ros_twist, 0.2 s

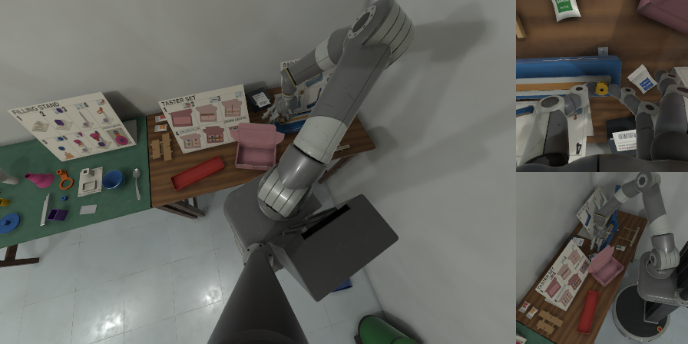R 464 -319 104, 0 0 -100, 35 94 0, 20, tips 0 -23 175, 30 95 176, 0 20 177, -30 108 170. Camera -12 128 912, 31 -19 -93, -51 -86 0

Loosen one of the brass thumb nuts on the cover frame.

twist: {linear: {x: -0.006, y: 0.004, z: -0.001}, angular: {x: 0.00, y: 0.00, z: -0.21}}
gripper: {position: 0.006}
thumb: {thumb_x: 0.000, thumb_y: -0.045, thumb_z: 0.015}
index: {index_x: 0.000, index_y: 0.000, index_z: 0.000}
middle: {middle_x: 0.000, middle_y: 0.075, middle_z: 0.032}
ring: {ring_x: 0.000, ring_y: 0.000, ring_z: 0.000}
